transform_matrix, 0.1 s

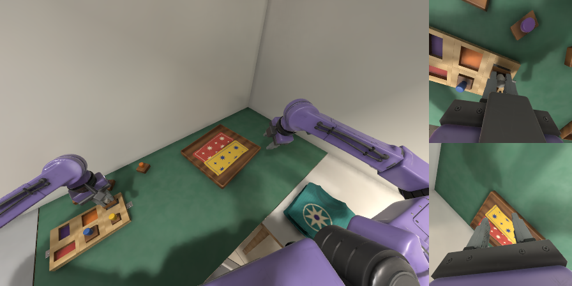R 465 -385 185, 41 -5 -91, -89 20 -41, 49. L 477 302 64, 0 0 -100, 52 -86 0, 19. Base. Camera 127 -26 618, 66 -22 -72, -32 -95 0
right matrix: -0.204 -0.891 0.406 0.465 -0.978 0.203 -0.047 -0.385 -0.041 -0.407 -0.913 0.185; gripper: 0.049
left matrix: 0.855 0.518 -0.002 0.477 0.518 -0.855 0.004 0.302 0.000 -0.004 -1.000 0.064; gripper: 0.019
base: 0.000 0.000 0.000

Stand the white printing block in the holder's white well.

right matrix: -0.203 -0.891 0.406 0.465 -0.978 0.201 -0.047 -0.385 -0.040 -0.407 -0.912 0.185
left matrix: 0.848 0.530 -0.002 0.478 0.530 -0.848 0.004 0.300 0.000 -0.004 -1.000 0.061; gripper: 0.000
